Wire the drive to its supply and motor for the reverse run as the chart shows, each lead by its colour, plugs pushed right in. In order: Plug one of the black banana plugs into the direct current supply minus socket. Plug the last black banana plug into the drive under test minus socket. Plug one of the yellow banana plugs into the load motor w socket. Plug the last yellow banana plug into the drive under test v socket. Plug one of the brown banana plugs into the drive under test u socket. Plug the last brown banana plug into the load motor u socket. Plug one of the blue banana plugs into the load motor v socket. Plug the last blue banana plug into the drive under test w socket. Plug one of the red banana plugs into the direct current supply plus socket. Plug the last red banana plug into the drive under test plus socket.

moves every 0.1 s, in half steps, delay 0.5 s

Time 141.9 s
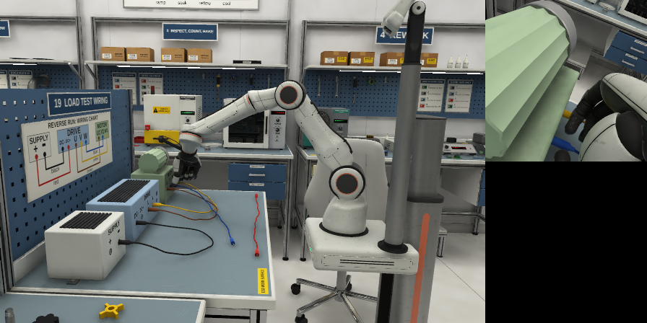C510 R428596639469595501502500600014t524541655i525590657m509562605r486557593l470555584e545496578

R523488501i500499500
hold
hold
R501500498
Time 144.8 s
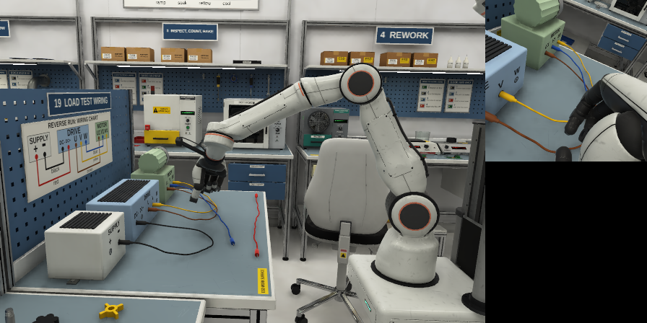C510 R459588551469595500499499600009t524545654i525588657m509562605r486557593l470555584e576489491

R508498497500492500500
R512498495500484497500
R518498492501478496500
R520498489501472496500
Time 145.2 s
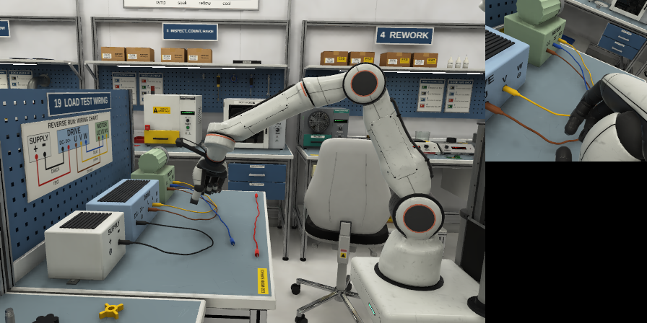C510 R459588550469595500499500600009t524545654i525588657m509562605r486557593l470555584e577489491

R523500488500468494500
R526498488500466494500
R526498485500464494500
R526498485501464496500
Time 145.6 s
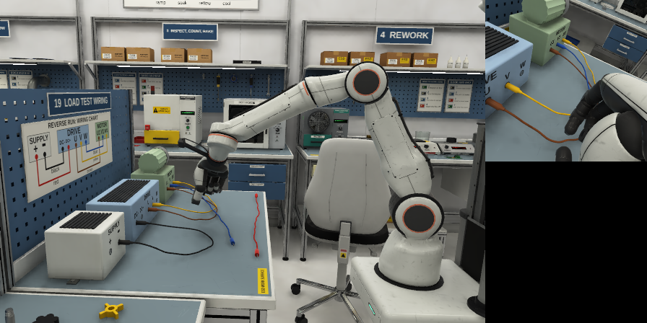C510 R461588549471596498491500600009t524545654i525588657m509562605r486557593l470555584e580488490

R526500485500464497500
R526500485500464497500
R523498485500464497500
R523498485498464499500
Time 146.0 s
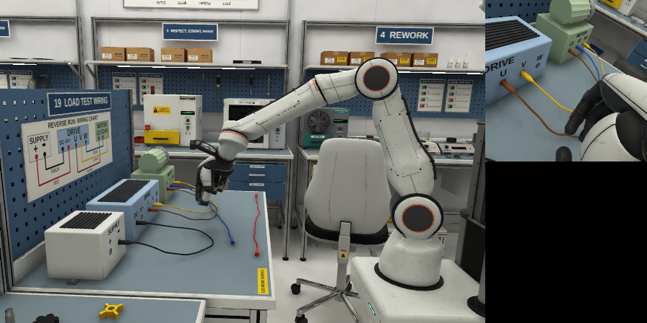C510 R466588546476597492466499594009t524545654i525588657m509562605r486557593l470555584e587485490

R523500485497466500500
R522500487497470500500
R520500489497470500500
R519498487496470502500
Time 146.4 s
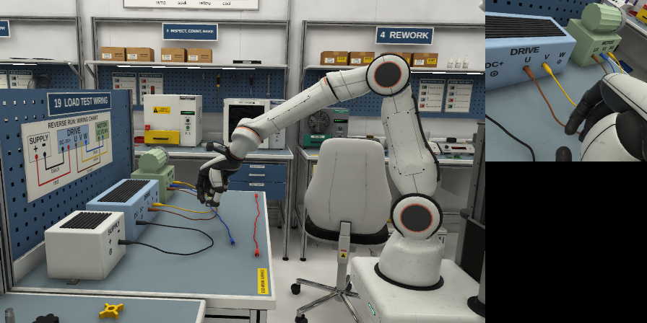C510 R471588542482598488442499581009t524545654i525588657m509562605r486557593l470555584e593484489

R520500486495470503500
R521500484493466502500
R523498485493464502500
R523498485492464503500
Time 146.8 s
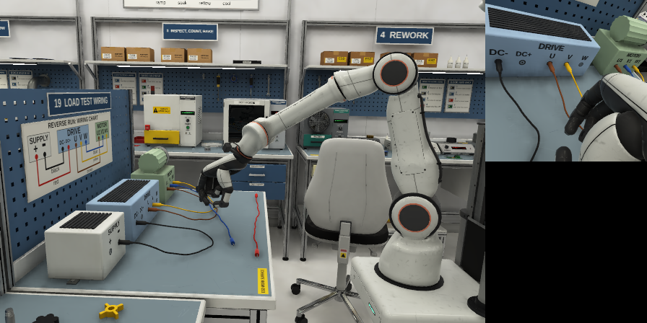C510 R476589539486598484423500564009t524545654i525588657m509562605r486557593l470555584e597483489

R523500485489464504500
R521500484487464502500
R521500484487466502500
R520500486489466501500
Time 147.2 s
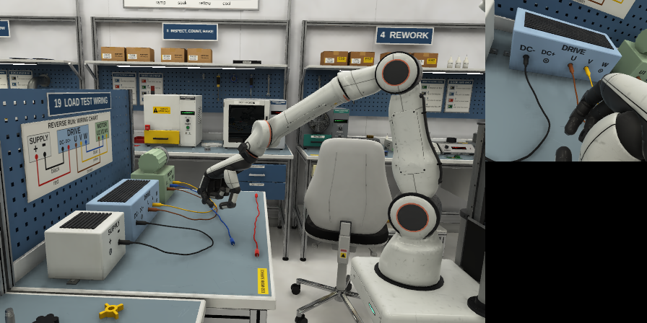C510 R481589537490597480410500544009t524545654i525588657m509562605r486557593l470555584e598483490

R520502486487466500500
R519510487489470498500
R516518490491476498500
R512526492493480499500
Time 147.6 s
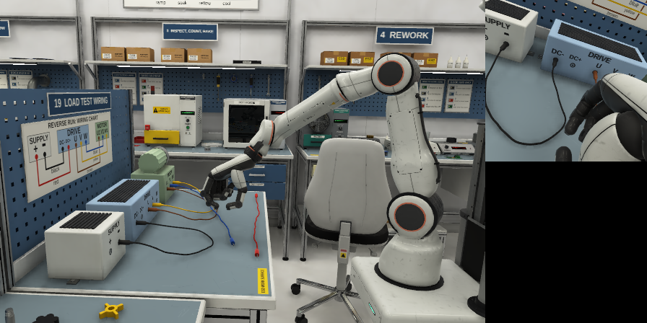C510 R486589533495596472402500518009t524545654i525588657m509562605r486557593l470555584e596484494

R511534491493484499500
R508536494494490498500
R505534497
R503528497500498500500
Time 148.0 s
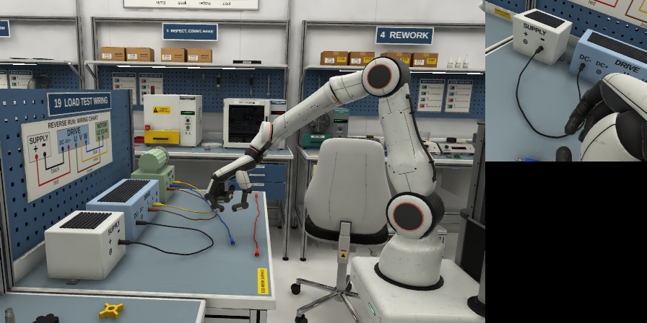C510 R490591530502594466400500494009t524545654i525588657m509562605r486557593l470555584e591486500

R501522498
R501512498
hold
hold
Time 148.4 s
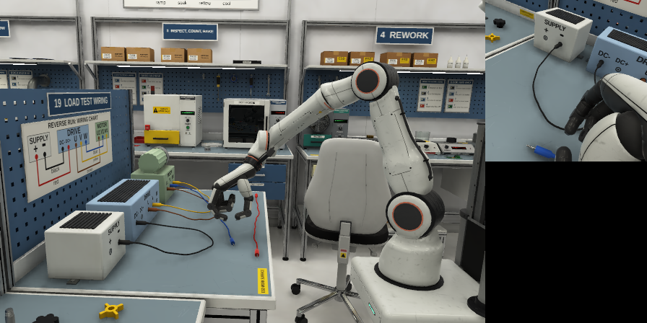C510 R492598529506593463401500484009t524545654i525588657m509562605r486557593l470555584e587488504

hold
hold
hold
hold
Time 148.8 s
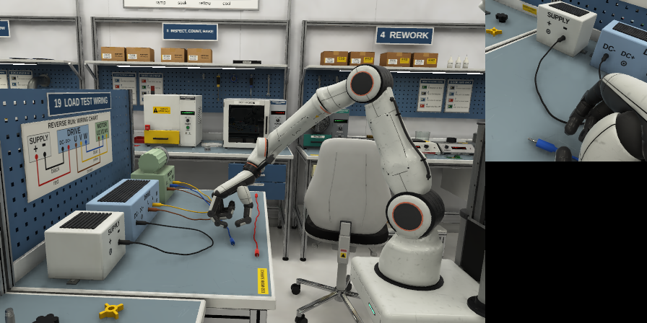C510 R492603528506593463401500483009t524545654i525588657m509562605r486557593l470555584e585489505

R500498497
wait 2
R503502497
R503518487
R505532475
R505538475
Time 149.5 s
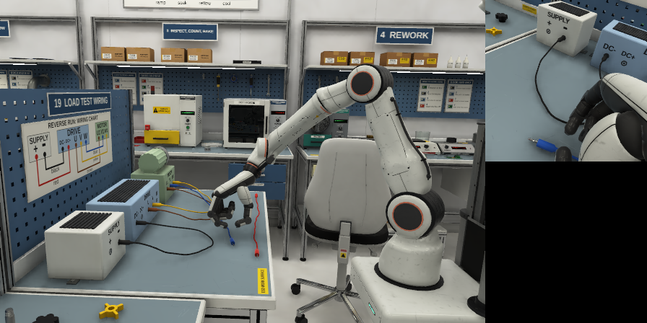C510 R492603528506593463401500483009t524545654i525588657m509562605r486557593l470555584e585489505

R506534481499500502500
R503526490
R502516494
R501508498
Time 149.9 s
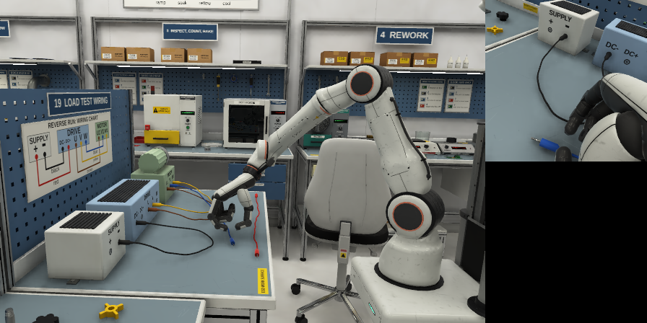C510 R492606526507593463401500483009t524545654i525588657m509562605r486557593l470555584e585489505

hold
hold
Rt501506498i501494498m500500498r500500498l501501499
Rt501514495i502487494m500499495r500500496l501501496
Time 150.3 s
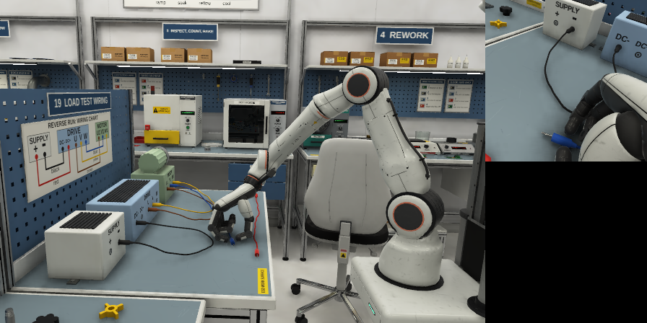C510 R493612523506593463401500483009t524545654i525588656m509562605r486557593l470555584e583490506

Rt502522491i504480490
Rt502520492i504482491m500500495r500500496l501501496
R501494498m500500495r500500496l501501496
R501488498t502518492i501483492r500500496
R501482498t503519491i496484492m500500496r499501496l500501497
R502474501t503515492i494488494m500500496r499501496l500501497
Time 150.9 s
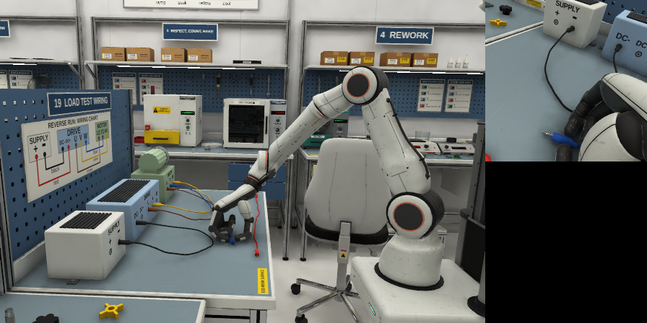C510 R493613523506593463401500483000t525553651i526581653m509561602r486557591l470556582e582490506

R502456501t504511494i492493496m500500496r499501496l500501497
R502434501t505509495i493493496m500500496r500501496l500501497
R494422510501508498500t505511494i498490494m500501496r500501497l500501497
R483428523501520498500t504513493i501487493r500502498
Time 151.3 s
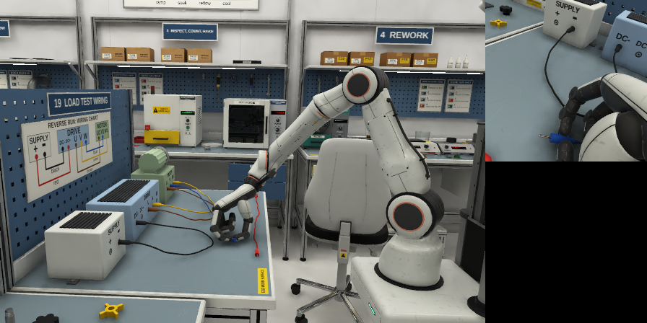C510 R493612523506593463401500483000t524554654i536578654m509561596r487557586l470557578e583490505

R474450533500528500500t504516491i502485491m500502498
R470478541500534500500t504518489i503483490r499502499
R468496544503538500500t505521488i504481489r499502499
R468500544503538500500i502481488
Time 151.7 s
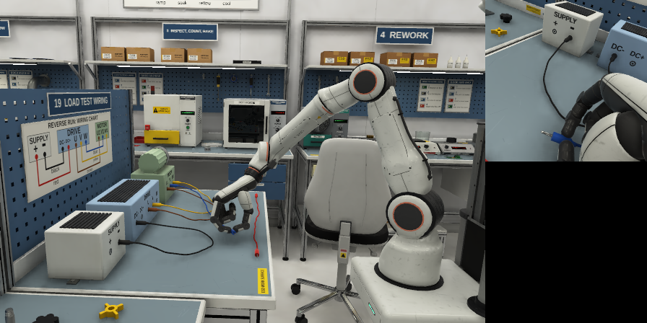C510 R493600523505593463401499484000t525554653i527580655m509561591r486558581l469559574e589487501

R468498544503538500500t505523488i497479487
R468498544504538501500
R468498541504538501500i504479488
R468500541506538500500
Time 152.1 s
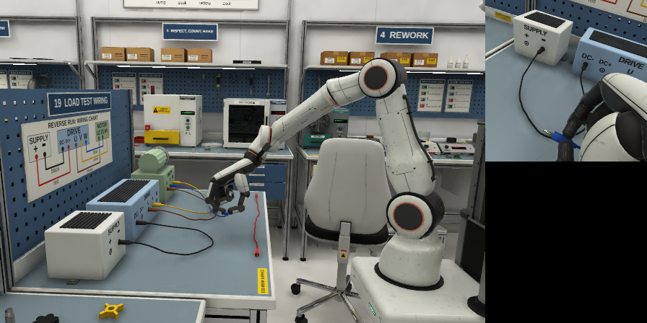C510 R486592531498593463400500507000t526554653i532579656m509563588r486560580l469559572e591486499

R466500542506538500500
R466500542506540500500
R469500539506538500500
R472500536506534500500
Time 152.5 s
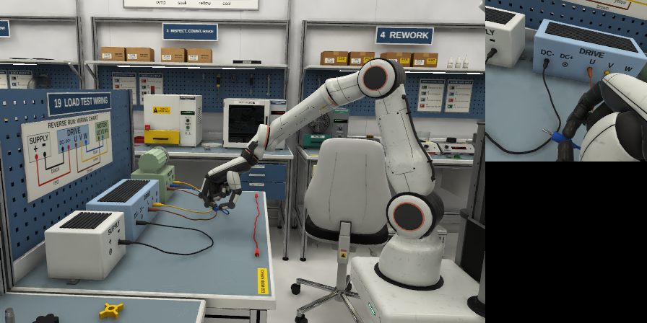C510 R479591541488593465406501535000t525554654i526579656m509564588r485561579l469559572e590486499

R473500535504532498500
R473500535504532498500
R474500533504530498500
R474498530504530501500
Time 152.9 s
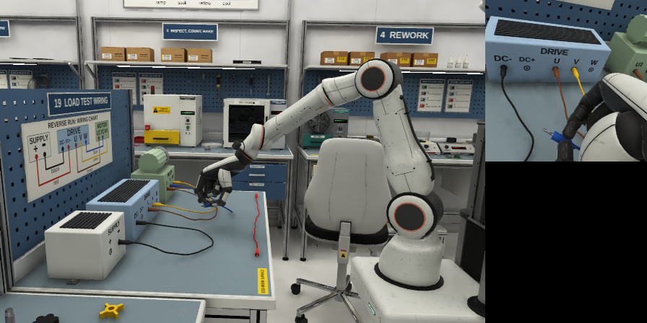C510 R471591551480594471420501560000t525554654i526579656m509564588r485561579l469559572e588487499

R475500532506530500500
R473500535504530498500
R469498539504534498500
R468498541504536498500
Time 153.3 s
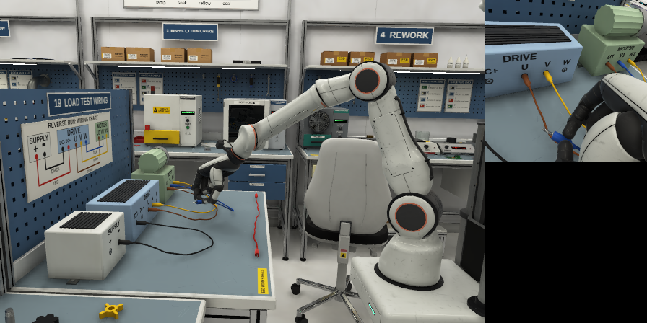C510 R464591559474594478437501578000t525554654i526579656m509564588r485561579l469559572e583488500

R467498538504536498500
R469498539504536498500
R471500533504532498500
R472502529504528498500
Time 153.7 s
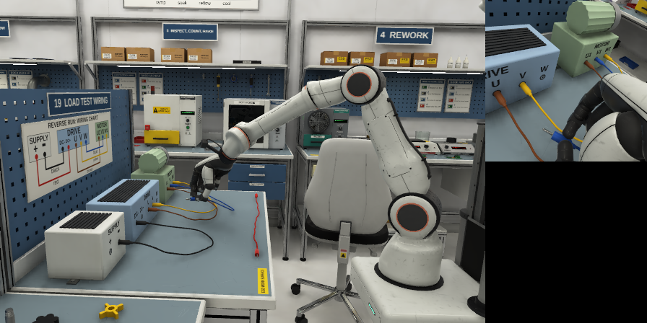C510 R458591567470594485456501590000t525554654i526579656m509564588r485561579l469559572e577492502

R472506523503524500500
R470512519501520498500
R470518516501514498500
R471522512503510500500
